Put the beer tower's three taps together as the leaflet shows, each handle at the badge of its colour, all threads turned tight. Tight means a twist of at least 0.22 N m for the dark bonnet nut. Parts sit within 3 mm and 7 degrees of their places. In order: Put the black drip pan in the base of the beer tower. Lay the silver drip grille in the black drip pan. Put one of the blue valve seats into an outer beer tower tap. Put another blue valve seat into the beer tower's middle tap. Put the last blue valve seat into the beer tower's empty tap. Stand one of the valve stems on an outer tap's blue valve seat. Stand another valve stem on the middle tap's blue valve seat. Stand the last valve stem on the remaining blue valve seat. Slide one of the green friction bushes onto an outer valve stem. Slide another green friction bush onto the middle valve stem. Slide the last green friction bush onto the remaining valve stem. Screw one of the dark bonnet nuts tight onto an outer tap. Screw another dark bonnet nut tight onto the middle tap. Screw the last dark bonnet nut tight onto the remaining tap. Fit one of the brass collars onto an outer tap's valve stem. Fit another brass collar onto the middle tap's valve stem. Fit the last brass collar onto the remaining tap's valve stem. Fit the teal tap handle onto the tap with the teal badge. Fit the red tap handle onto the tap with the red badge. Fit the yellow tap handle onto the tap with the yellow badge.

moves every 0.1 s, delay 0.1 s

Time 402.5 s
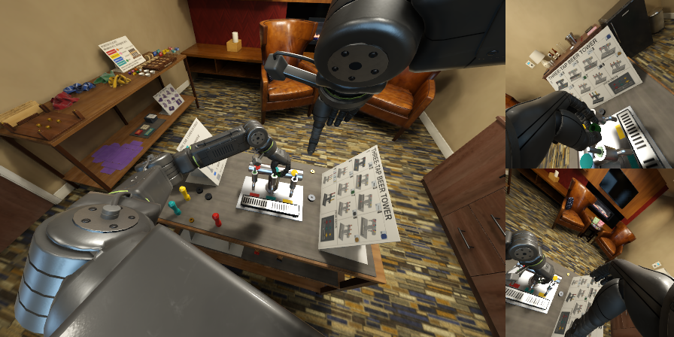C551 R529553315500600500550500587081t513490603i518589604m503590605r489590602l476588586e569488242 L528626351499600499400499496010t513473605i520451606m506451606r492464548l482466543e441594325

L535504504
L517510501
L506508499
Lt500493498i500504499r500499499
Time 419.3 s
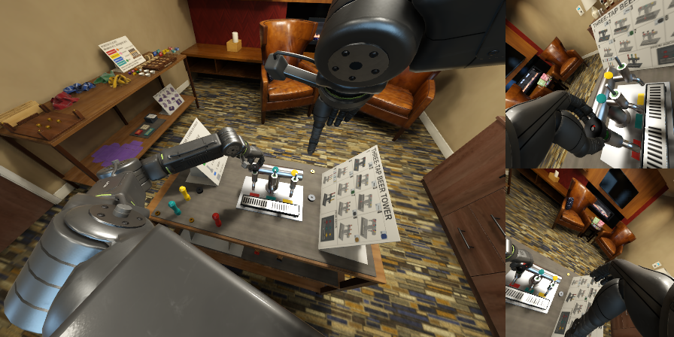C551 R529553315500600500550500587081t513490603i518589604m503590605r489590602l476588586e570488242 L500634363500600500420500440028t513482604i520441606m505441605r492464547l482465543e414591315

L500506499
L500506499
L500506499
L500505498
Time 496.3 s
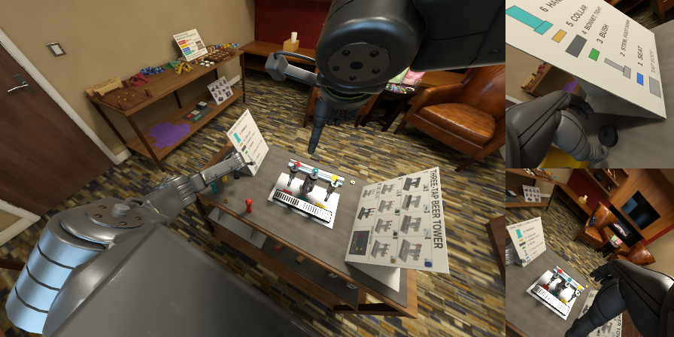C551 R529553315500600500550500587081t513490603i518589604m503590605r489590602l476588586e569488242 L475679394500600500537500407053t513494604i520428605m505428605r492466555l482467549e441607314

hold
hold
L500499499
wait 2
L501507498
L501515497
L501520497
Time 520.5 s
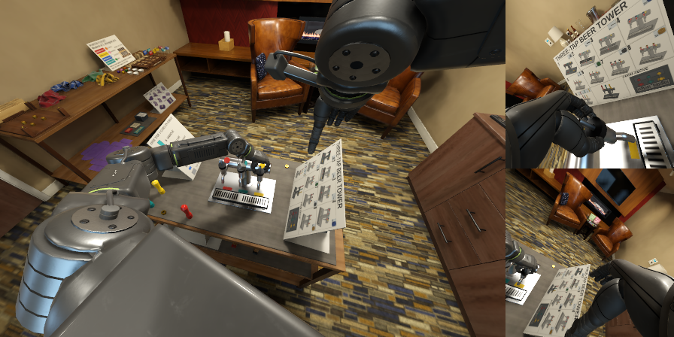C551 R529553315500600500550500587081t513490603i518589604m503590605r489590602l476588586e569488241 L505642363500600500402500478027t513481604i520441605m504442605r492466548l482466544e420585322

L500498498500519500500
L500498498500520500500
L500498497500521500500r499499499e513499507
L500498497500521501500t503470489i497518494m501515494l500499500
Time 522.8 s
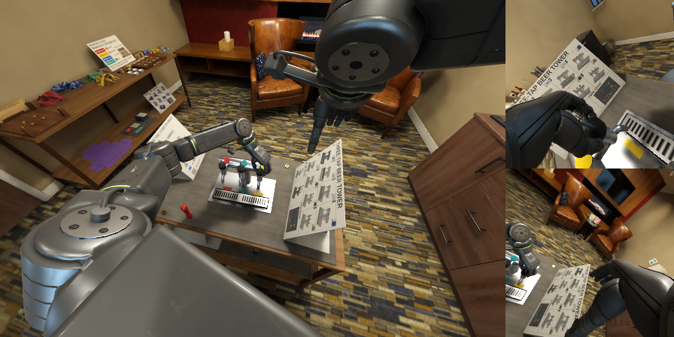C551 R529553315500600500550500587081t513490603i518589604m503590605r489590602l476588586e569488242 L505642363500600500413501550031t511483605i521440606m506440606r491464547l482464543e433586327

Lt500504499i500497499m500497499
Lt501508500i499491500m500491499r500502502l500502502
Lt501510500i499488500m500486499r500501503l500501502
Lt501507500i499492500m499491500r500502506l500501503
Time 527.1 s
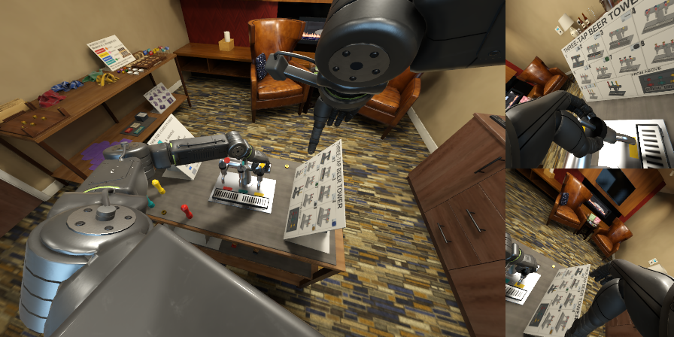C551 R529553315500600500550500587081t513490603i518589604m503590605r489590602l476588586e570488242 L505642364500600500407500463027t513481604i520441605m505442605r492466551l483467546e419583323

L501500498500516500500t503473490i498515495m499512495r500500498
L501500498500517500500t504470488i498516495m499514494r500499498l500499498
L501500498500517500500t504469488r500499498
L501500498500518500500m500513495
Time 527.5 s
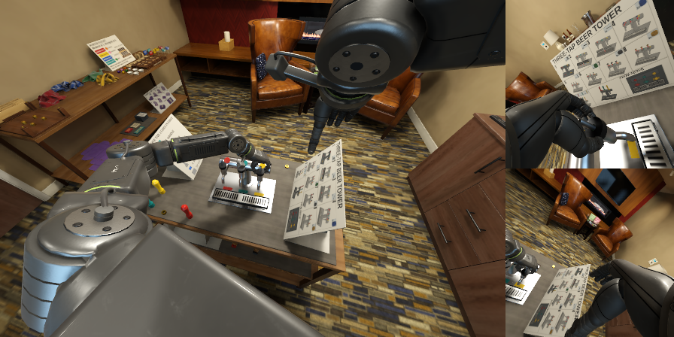C551 R529553315500600500550500587081t513490603i518589604m503590605r489590602l476588586e570488242 L505642364500600499401500483026t513481604i520441605m504443604r492465548l482466543e421583324

L501500497500519500500i498517495r500499499l500499499
L500500497500520500500
L500500497500520500500
L500500498500521500500
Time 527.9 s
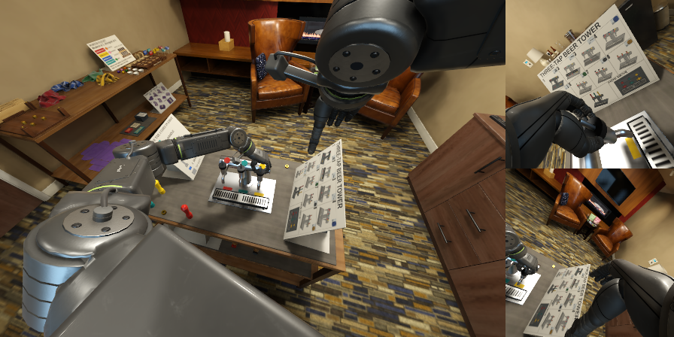C551 R529553315500600500550500587081t513490603i518589604m503590605r489590602l476588586e570488242 L505642363500600499400500508026t513481604i519441605m504443604r492465547l482465542e424584325

L500500498500521500500
L500500497500522500500
L500500497500521500500
L500500497500521500500t502470488r499499499
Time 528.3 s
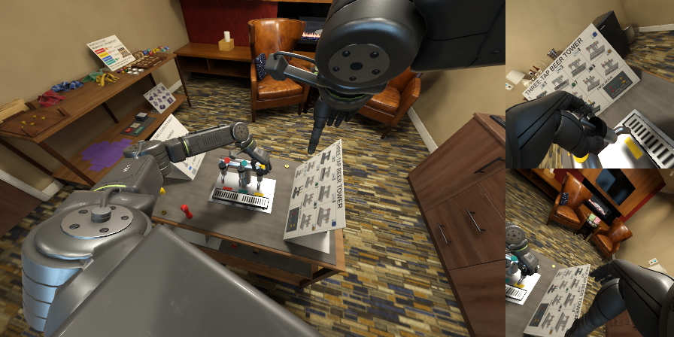C551 R529553315500600500550500587081t513490603i518589604m503590605r489590602l476588586e569488242 L505642364500600499406500534026t513481604i519441605m504443604r492465547l482465542e429585326

L500500498500515500500
L500500498500509501500
hold
hold
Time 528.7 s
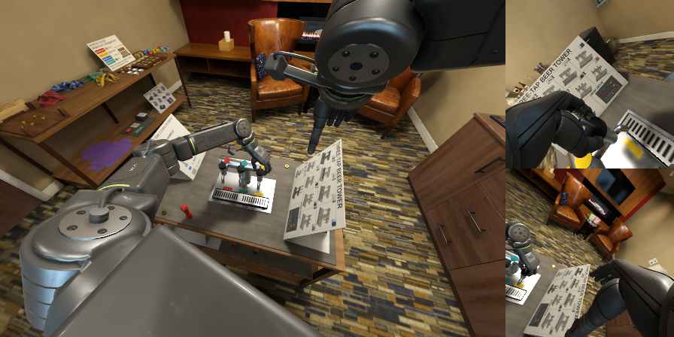C551 R529553315500600500550500587081t513490603i518589604m503590605r489590602l476588586e569488242 L505642364500600499412500547026t513480604i519441605m504443604r491464547l482465542e433585328

hold
L500499498
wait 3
L500499498t501470488
hold
hold
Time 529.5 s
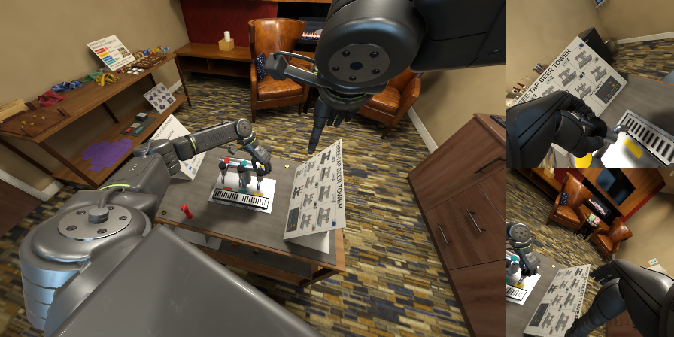C551 R529553315500600500550500587081t513490603i518589604m503590605r489590602l476588586e569488241 L505642364500600499412500547026t513480604i519441605m504443604r491464547l482465542e433585328

hold
Lt501474491i499515496m501511496
Lt500489498i500506499m500505499
L500500498t500501500i500499500m499500500
Lt500501500m499499500
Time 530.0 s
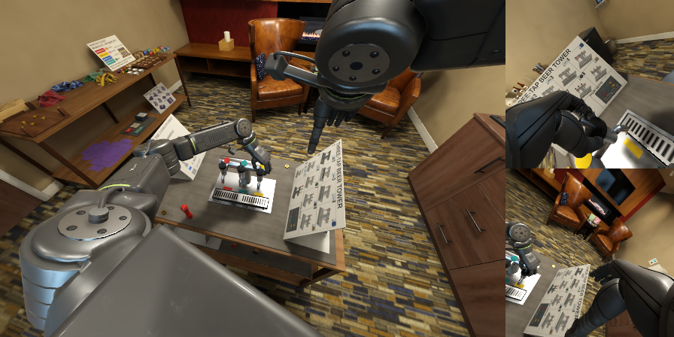C551 R529553315500600500550500587081t513490603i518589604m503590605r489590602l476588586e569488242 L505642364500600499412500547028t512481604i519440605m504442605r491464547l482465542e433585328

Lt500501500i500498500m500498500
Lt500501500i500498500m500498500
L500499498t500504500i500496500m500496500
L500499498t500510500i500490500m501490500r500500501l500501501
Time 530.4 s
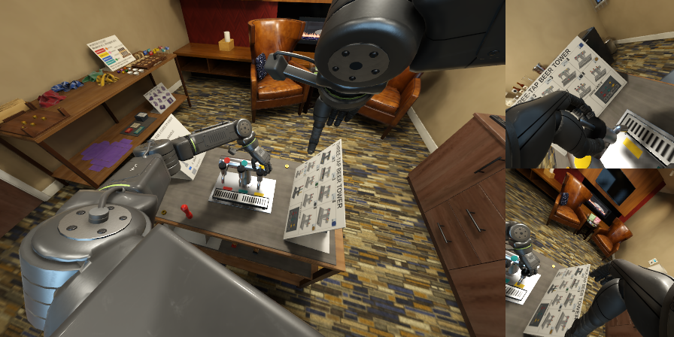C551 R529553315500600500550500587081t513490603i518589604m503590605r489590602l476588586e569488242 L505642364499600499412500547034t512484604i519437605m504439605r491464547l482465542e433585328

Lt500510500i500490500m501489500r500502505l500502504
Li501494500m501492500r500501504
Lr500501506l501501505
Lm501499500
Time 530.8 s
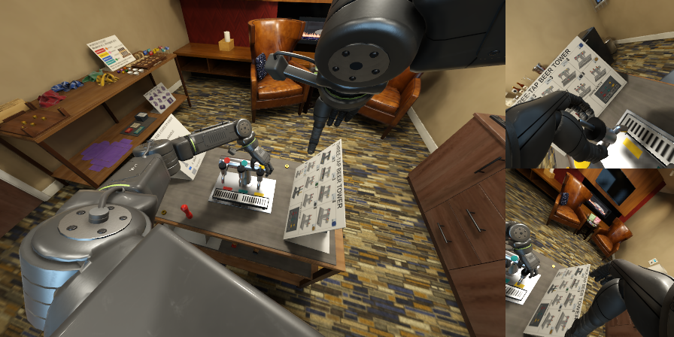C551 R529553315500600500550500587081t513490603i518589604m503590605r489590602l476588586e569488242 L505642363500600499412500547053t512494604i520428605m505428605r491465552l482467547e433585328

Lr501501503l501500503
Lr500500501
Lr500500501l500500501
Lr500500501
L500498498501499500500
L500499499501486500500
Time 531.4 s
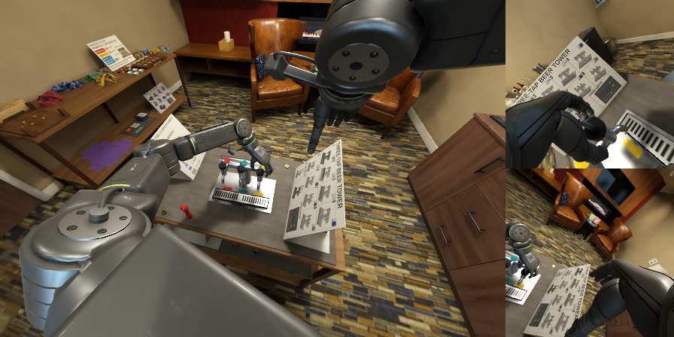C551 R529553315500600500550500587081t513490603i518589604m503590605r489590602l476588586e569488242 L505642363500600499412500547054t512494604i520428605m505428605r492466555l482467550e433585328

L500500499501469500500
L500500499501457500500
L499499498501453499500
L500498498501452499500
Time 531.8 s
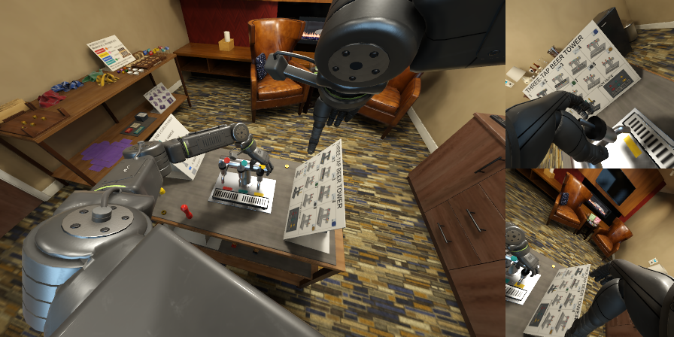C551 R529553315500600500550500587081t513490603i518589604m503590605r489590602l476588586e569488242 L505642364498600500401498511054t512494604i520428605m505428605r492466555l482467550e423584324

L501499498501453499500
L502498498501466498500
L502498498500482498500
hold
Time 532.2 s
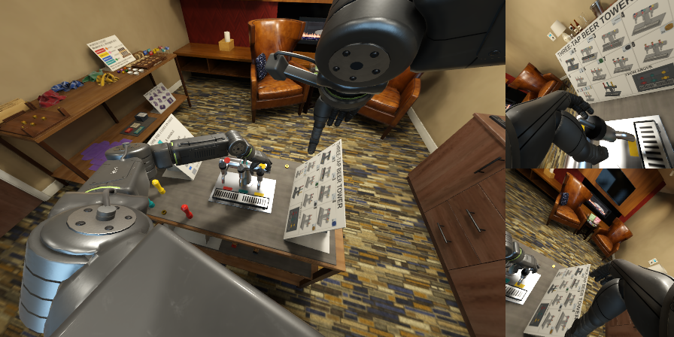C551 R529553315500600500550500587081t513490603i518589604m503590605r489590602l476588586e570488242 L505642364500600501408500461054t512494604i520428605m505428605r492466555l482467550e418584322

L500500498500499500500
hold
hold
hold
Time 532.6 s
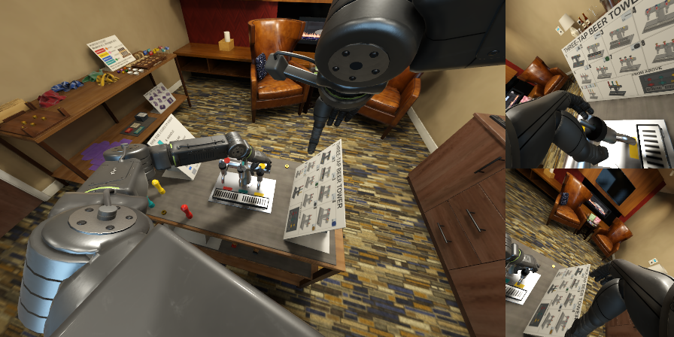C551 R529553315500600500550500587081t513490603i518589604m503590605r489590602l476588586e570488242 L505642364500600500409500459054t512494604i520428605m505428605r492466555l482467550e418584322

hold
hold
L500500498
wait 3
Lt500494500i500504500m500504500
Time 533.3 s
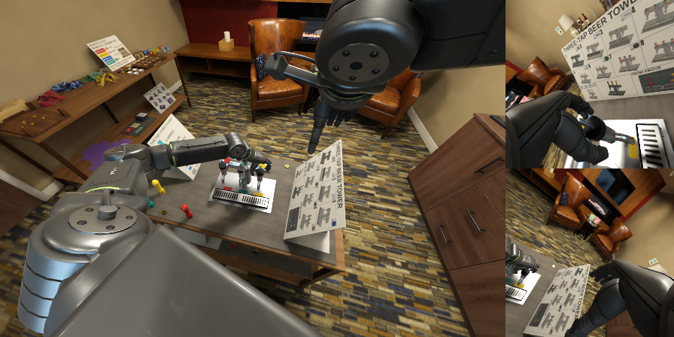C551 R529553315500600500550500587081t513490603i518589604m503590605r489590602l476588586e570488242 L505642364500600500409500459053t512494604i520428605m505428605r492466555l482467550e418584322

Li500505500m500505500
Li500505500m500505500
Lt500495500i500505500m500505500
Lt500496500i500505500m500505500
Lt500496500i500505500m500505500
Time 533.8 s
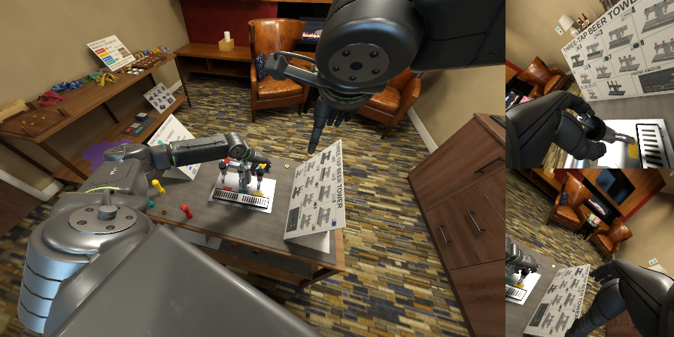C551 R529553315500600500550500587081t513490603i518589604m503590605r489590602l476588586e570488242 L505642364500600500409500459040t513487604i520435605m505435605r492466555l482467550e418584322

Lt500496500i500505500m500505500
Lt500496500i500505500m500505500
Lt500496500i500501500m500505500
Lt500496500m500499500
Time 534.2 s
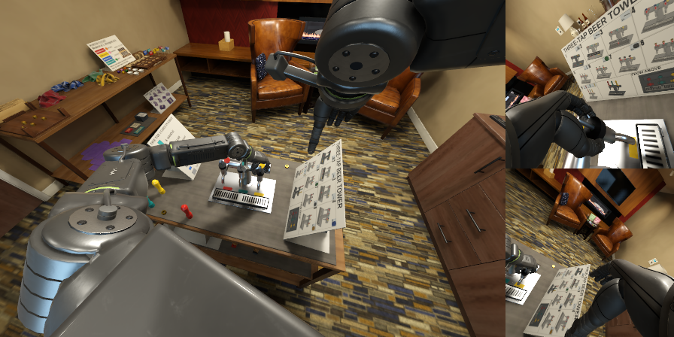C551 R529553315500600500550500587081t513490603i518589604m503590605r489590602l476588586e569488242 L505642364500600500409500459031t513483604i520439606m505440605r492466555l482467550e418584322

Lt501491499i499506499m500504499r500500499
Lt502479494i498513497m499510496r500500497l500500498
Lt503472490i498517495m499515494l501500498
hold
L501498499500502500500t503472489i498518495m500516494r500500498l501500498
L501498499500508500500t503471489r500500498
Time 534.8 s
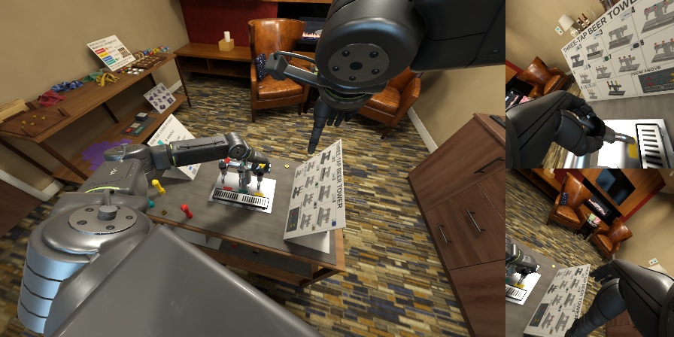C551 R529553315500600500550500587081t513490603i518589604m503590605r489590602l476588586e569488242 L505642364500600500409500459026t513480604i521441605m504441605r492466552l483467547e418584322

L501497498500513500500t503470488r500500498l500500498
L501497498500516500500t502469488i497518495r500500498l500500498
L501497498500517500500t502468487i497519494m500516494r500500498
L501497498500517500500r500500498l500499498
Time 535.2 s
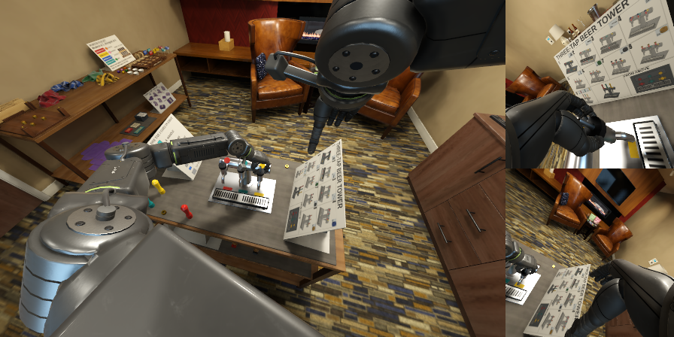C551 R529553315500600500550500587081t513490603i518589604m503590605r489590602l476588586e570488241 L505642363500600500403500476026t514480604i521441606m504442605r492466550l482467545e419583323

L501498498500518500500
L501498498500519500500
L501498497500518500500t501468487r500499499l500499499
L500498497500514500500
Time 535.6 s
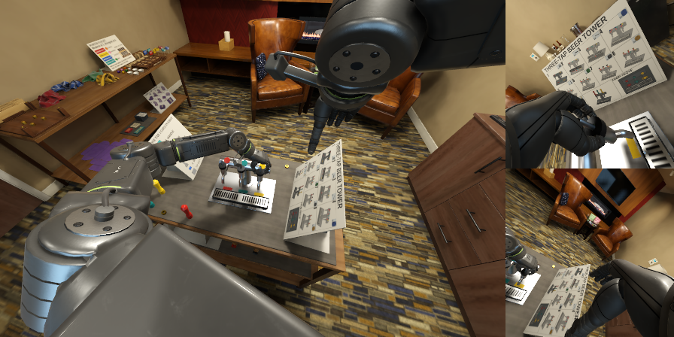C551 R529553315500600500550500587081t513490603i518589604m503590605r489590602l476588586e570488241 L505642363500600500400500499026t515481604i521441606m504442605r492466548l482466544e422584324

L500498497500510500500
L500497497500508500500
L500498497500508500500t499468486r499499499e506498504
L500499498500500500500e503501501
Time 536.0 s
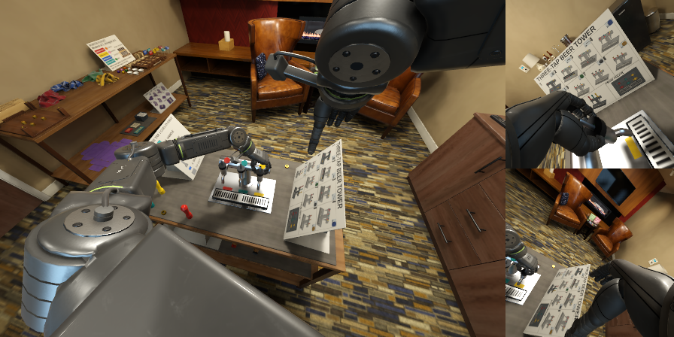C551 R529553314500600500550500587081t513490603i518589604m503590605r489590602l476588586e569488241 L505642363500600500401500510026t515480604i521441606m504442605r492465548l482465543e424584324

hold
hold
hold
hold
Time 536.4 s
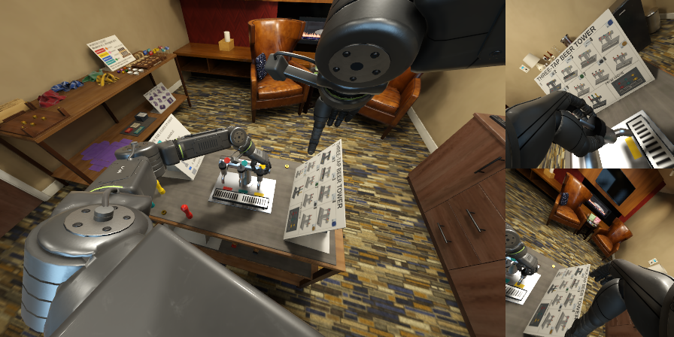C551 R529553315500600500550500587081t513490603i518589604m503590605r489590602l476588586e570488242 L505642364501600500400501507026t514480604i521441606m504442605r491465547l482465543e424584324

L500498498500506500500
L500498498500511500500t499468487r500499500
L501498498500515500500
L501498497501516500500
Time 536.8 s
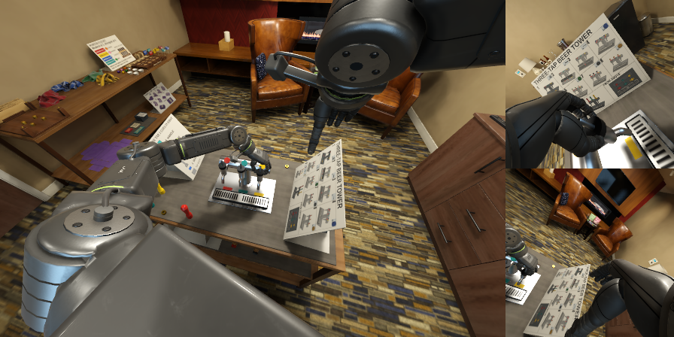C551 R529553315500600500550500587081t513490603i518589604m503590605r489590602l476588586e569488242 L505642364501600499402501518026t514480604i521441606m504442605r491464547l482465543e425585325

L500498497501516500500
L500498497500515501500
L500498498500511501500t497468487m501516493
hold
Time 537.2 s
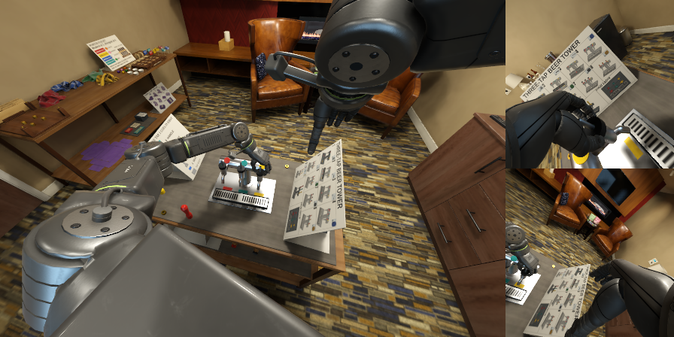C551 R529553315500600500550500587081t513490603i518589604m503590605r489590602l476588586e569488241 L505642363500600500406500534026t515480604i521441606m504442605r491464547l482465543e429585326

hold
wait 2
Lt497483495i498510498m501508497
Lt500501500i500501500m500501500
Li500499500m500499500
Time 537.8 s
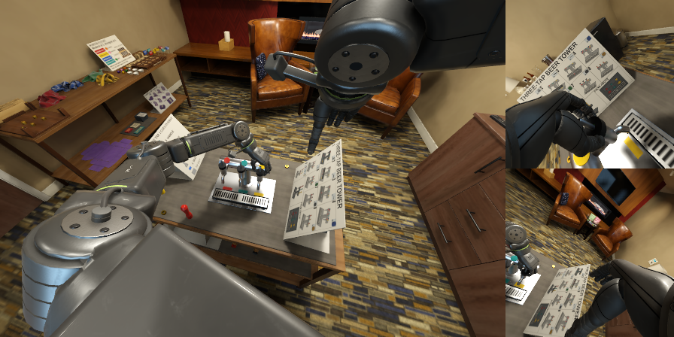C551 R529553315500600500550500587081t513490603i518589604m503590605r489590602l476588586e569488241 L505642364500600500407500536028t516481604i521440606m504442606r491464547l482465543e429585326

Lt499501500i500499500m500498500
Lt499501500i500498500m500498500
Lt499502500i500498500m500498500
Lt499506499i500494499m501494499r500502502l500500502
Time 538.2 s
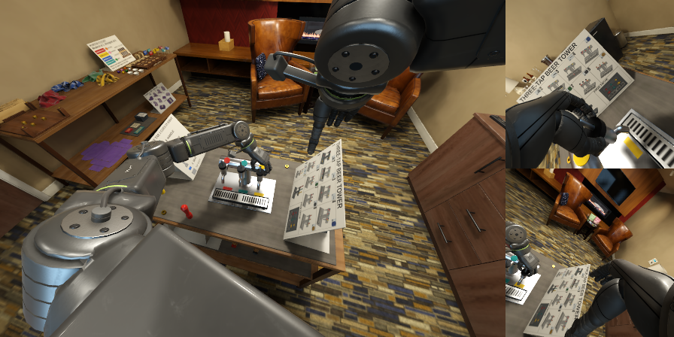C551 R529553315500600500550500587081t513490603i518589604m503590605r489590602l476588586e569488242 L505642364500600500407500536033t515483604i521438606m504438606r491464547l482465543e430585326

Lt498505500i499496499m501493499r500501503l500501503
Lt498502500i499498500m501497500r500502506l500502505
hold
Lr500500503l500500502
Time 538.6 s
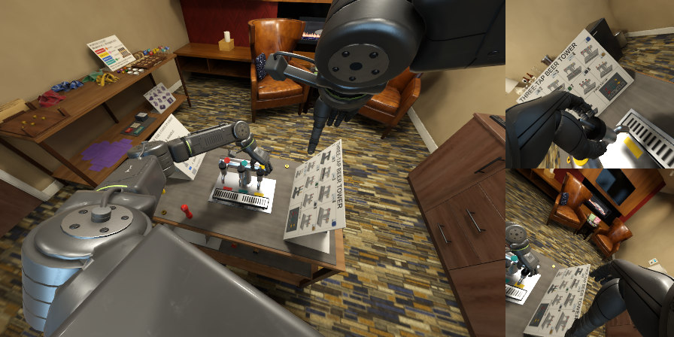C551 R529553315500600500550500587081t513490603i518589604m503590605r489590602l476588586e569488242 L505642364500600500407500536041t513487604i520434606m505433605r491466553l482467548e430585326

Lm500501500r500500502l501500501
L500493498500499500500r500500502l501500501
L501482498
L501468497500496500500l500500501
L500455495500492500500l500500501
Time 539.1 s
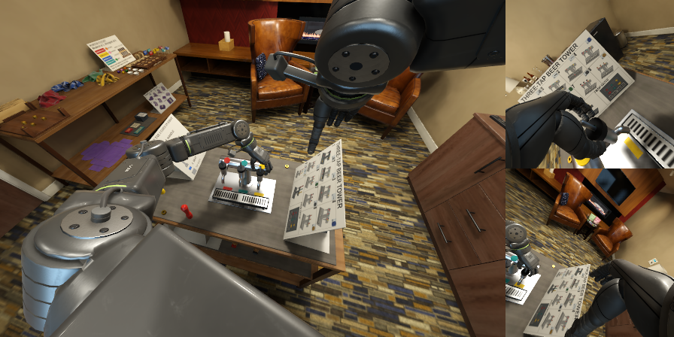C551 R529553315500600500550500587081t513490603i518589604m503590605r489590602l476588586e569488242 L505638363500600500406500535040t513487604i520434606m505434605r492466555l482467549e428583327

L498450486500485500500
L496452474500477500500
L495460467500475500500
L495470467500479500500e471480490
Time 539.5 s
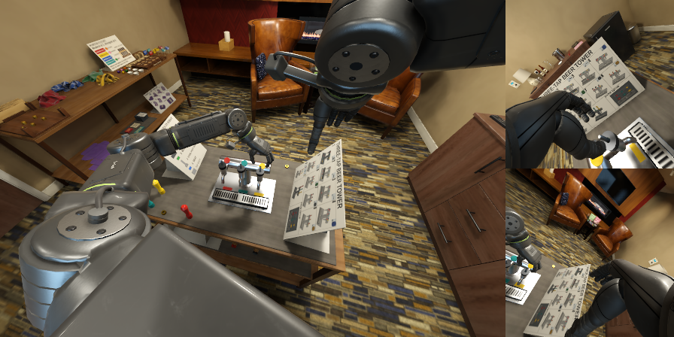C551 R529553315500600499550501587081t513490603i518589604m503590605r489590602l476588586e569488242 L504622358500600501401500515040t513487604i520434606m505434605r491466555l482467550e417576324

L497482475499486499500
L499492486
hold
hold
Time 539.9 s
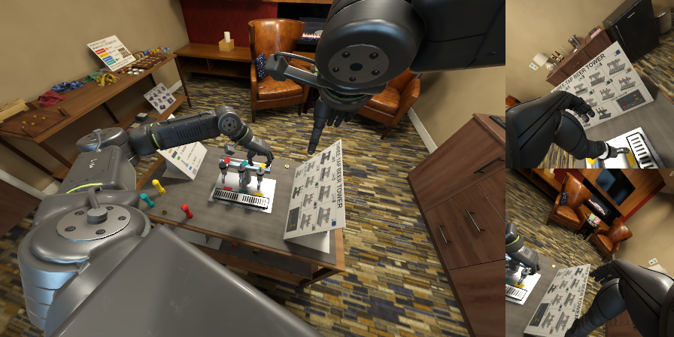C551 R529553315500600500550500587081t513490603i518589604m503590605r489590602l476588586e570489242 L503616351500600500400500498040t513487604i520434606m505434605r491466555l482467550e412573323

hold
hold
B500499496
B500495484
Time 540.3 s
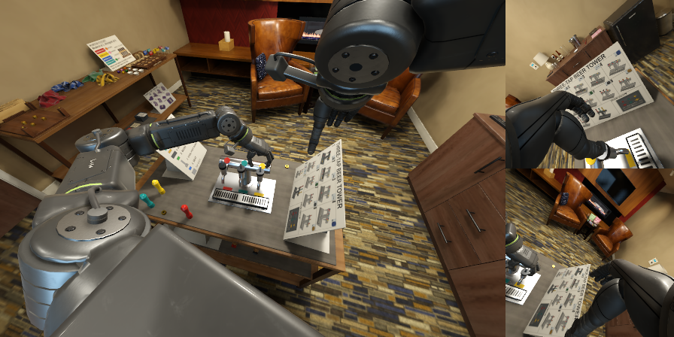C551 R529553315500600500550500587081t513490603i518589604m503590605r489590602l476588586e570488241 L503616350500600500400500498040t513487604i520434606m505434605r491466555l482467550e412573323

B499489469
B498483454
B497479442
L504498496 B497477435
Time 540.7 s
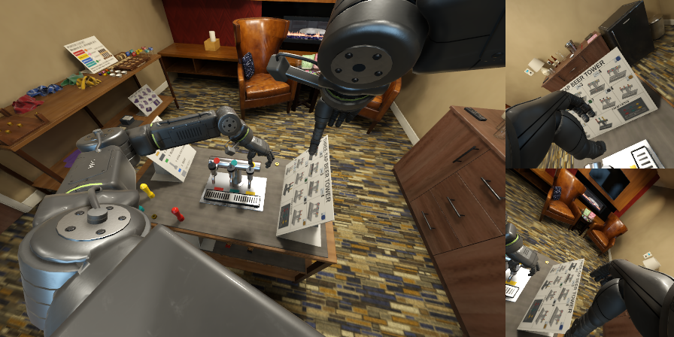C551 R530553314500600499550500587081t513490603i518589604m503590605r489590602l476588586e573488238 L504616350501600500400501498040t513487604i520434606m505434605r491466555l482467550e417573323

B497476432
B497477435
B497480442
B498484453
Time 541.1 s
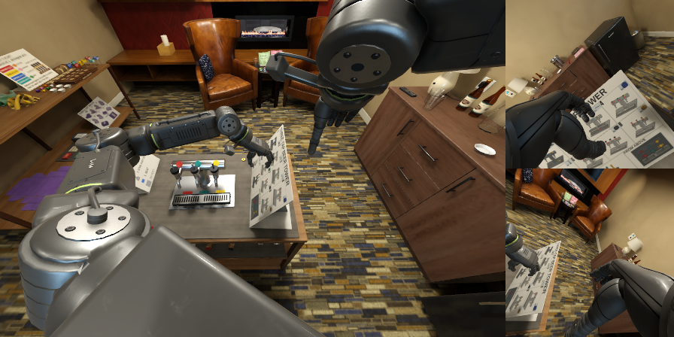C551 R528553315500600500550500587081t513490603i518589604m503590605r489590602l476588586e569488240 L503616350500600500400500498040t513487604i520434606m505434605r491466555l482467550e413572324

B499489467
B500494483
B502498490
B507499482
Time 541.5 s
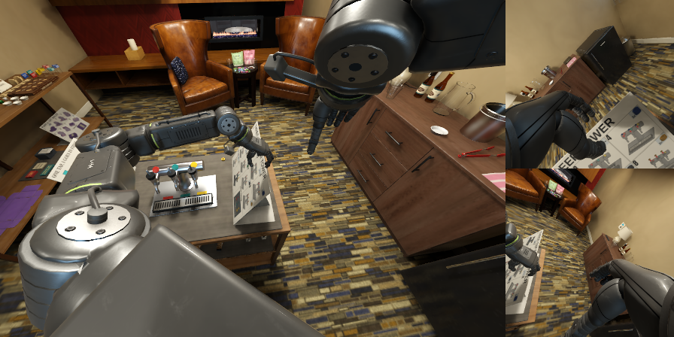C550 R529553315500600500550500587081t513490603i518589604m503590605r489590602l476588586e569489243 L503616351500600500400500498040t513487604i520434606m505434605r491466555l482467550e411573324

B512498466
B517496451
B521495440
B523494434
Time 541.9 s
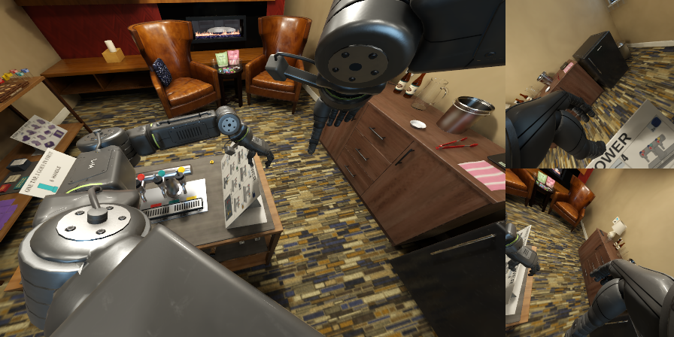C551 R530553315500600500550500587081t513490603i518589604m503590605r489590602l476588586e573489241 L504616351501600500400501498040t513487604i520434606m505434605r491466555l482467550e418573326

B523494432
B522495436
B519496444
B515496455
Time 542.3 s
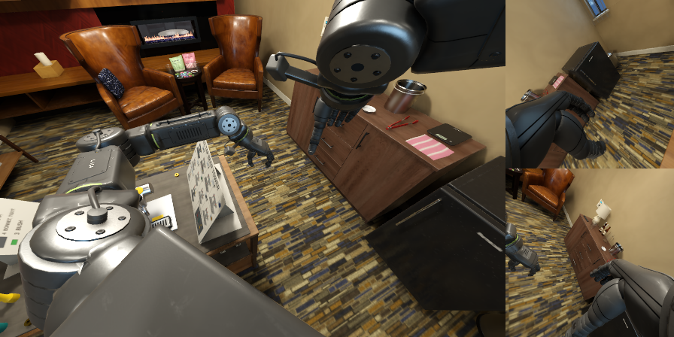C551 R529553315500600500550501587081t513490603i518589604m503590605r489590602l476588586e569488240 L503616350500600500400500498040t513487604i520434606m505434605r491466555l482467550e413572324

B510498470
B505499486
hold
hold
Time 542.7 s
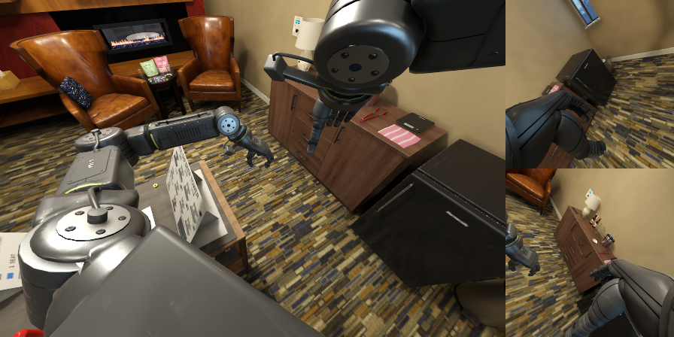C551 R528553314500600500550501587081t513490603i518589604m503590605r489590602l476588586e569488241 L502616350500600500400500498040t513487604i520434606m505434605r491466555l482467550e411572322

hold
hold
hold
hold
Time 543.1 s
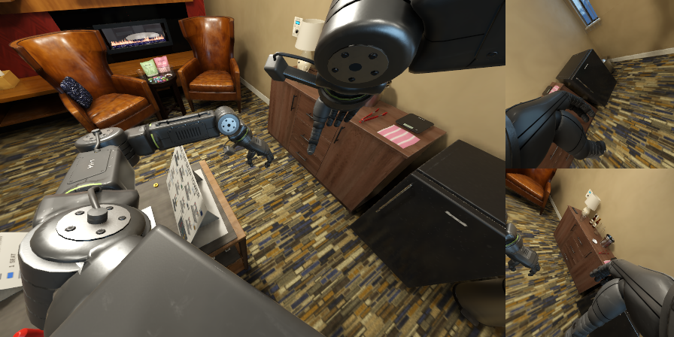C551 R529553315500600500550500587081t513490603i518589604m503590605r489590602l476588586e570489242 L503616351501600500400501498040t513487604i520434606m505434605r491466555l482467550e412573323

hold
hold
hold
R500501498 L500501498
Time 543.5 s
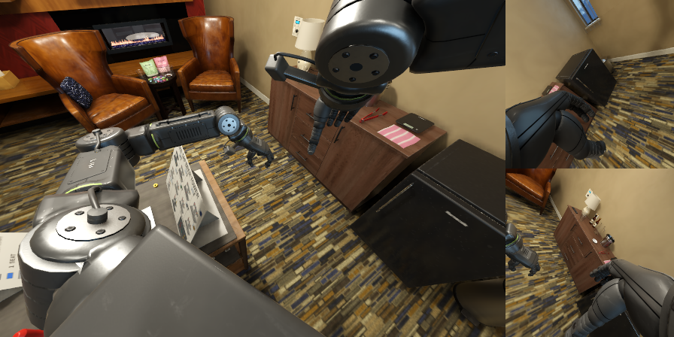C551 R529553315500600500550500587081t513490603i518589604m503590605r489590602l476588586e569488242 L503616350500600500400500498040t513487604i520434606m505434605r491466555l482467550e412573323

R501507498e500508501 L501507499e501508501
R501516499e500517501 L501515499e501517501
R501524499e500525502 L501524499e501525500
R501529499e500527503 L500529498e501528500
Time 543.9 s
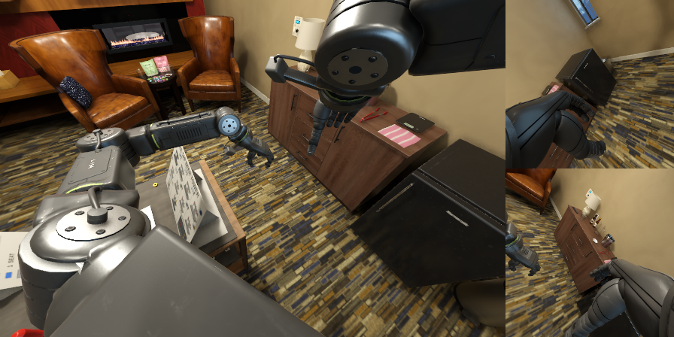C551 R529553315500600500550500587081t513490603i518589604m503590605r489590602l476588586e570490242 L503616351500600500400500498040t513487604i520434606m505434605r491466555l482467550e412574323

R501529498e500527502 L500529498e501527500
R500528497e500527502 L500527498e501527500
R500525497e500526501 L501525498e501526501
R501522498e500526501 L501522498e501525501
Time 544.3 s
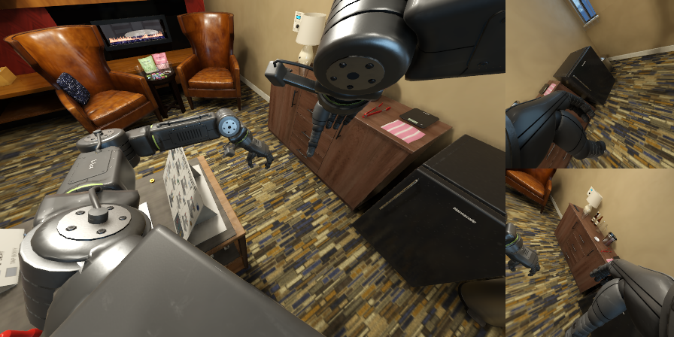C551 R529555315500600500550500587081t513490603i518589604m503590605r489590602l476588586e570490242 L503618350500600500400500498040t513487604i520434606m505434605r491466555l482467550e412574322

R501515499e500523499 L501515499e501521501
hold
hold
R500500497
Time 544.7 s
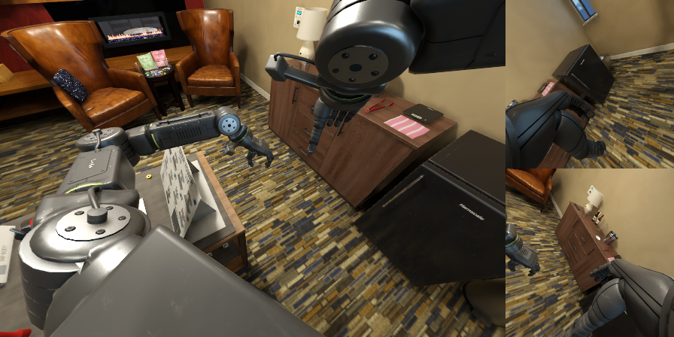C551 R529552315500600500550500587081t513490603i518589604m503590605r489590602l476588586e569488242 L503615351501600500400501498040t513487604i520434606m505434605r491466555l482467550e412572323

hold
L500500498
hold
hold
Le502513497
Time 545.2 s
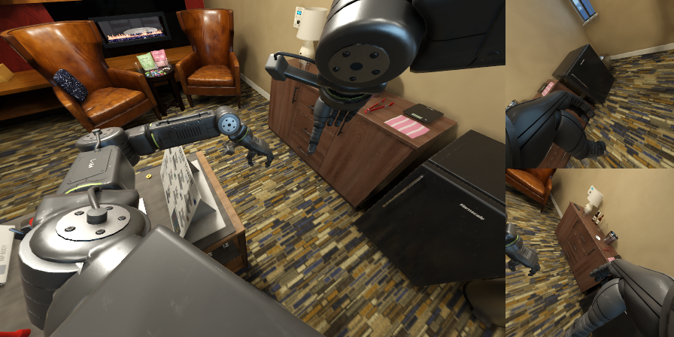C551 R529553315500600500550500587081t513490603i518589604m503590605r489590602l476588586e570488242 L503616351500600500400500498040t513487604i520434606m505434605r491466555l482467550e412572323

Le506524495
Le507532492
Le509532492
Le512533491
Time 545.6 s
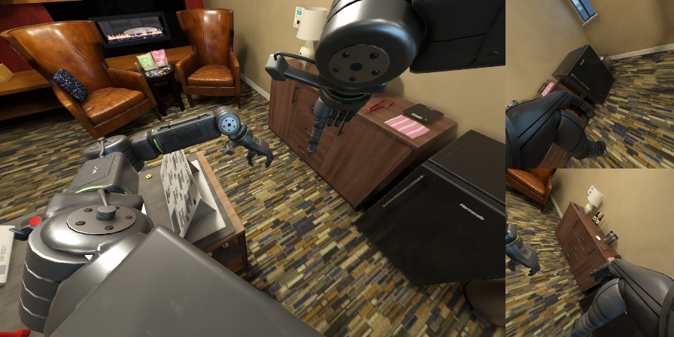C551 R529553315500600500550500587081t513490603i518589604m503590605r489590602l476588586e570488242 L503616351501600500400501499040t513487604i520434606m505434605r491466555l482467550e414582320

Le515534490
Le513528491
hold
hold
